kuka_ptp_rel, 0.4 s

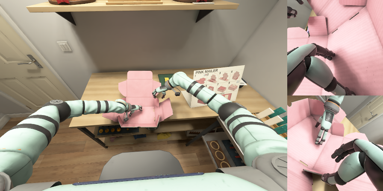R joints 46 39 -45 77 107 -75 -29, 504 -144 135, 1 0 -100, 20 98 0, 40, tips 13 13 105, 18 65 105, 3 65 105. L joints 60 32 -94 78 56 -23 25, 457 31 13, 10 1 -100, -46 88 -3, 81, tips 13 11 102, 18 -89 104, 4 -90 106. Torso joints 399. Base. Head -4 49. Camera 71 -6 677, 64 -4 -77, -6 -100 0

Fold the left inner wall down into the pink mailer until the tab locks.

R: PTP_REL {A1 0.50, A2 -2.81, A3 1.91, A4 -7.26, A5 6.35, A6 -4.11, A7 -13.79}
R: GRIP(40.9)
R: SET_index({index_x 0.4, index_y 0.9, index_z 0.0})
R: SET_middle({middle_x -0.5, middle_y 1.2, middle_z 0.0})
L: PTP_REL {A1 -0.05, A2 0.03, A3 0.08, A4 0.07, A5 -0.08, A6 -0.07, A7 0.04}
L: GRIP(72.8)
L: SET_thumb({thumb_x -1.0, thumb_y 0.2, thumb_z 0.0})
L: SET_middle({middle_x 0.2, middle_y -0.4, middle_z -1.2})
